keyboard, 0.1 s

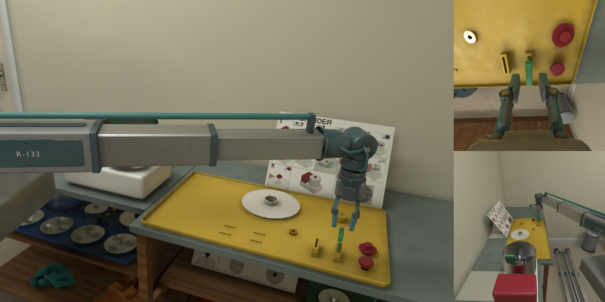R 340 537 867, 0 100 0, 94 0 -34, 32. Base. Camera 654, 2 37 93, 100 -5 0

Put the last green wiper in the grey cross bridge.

> a1 f6 s1
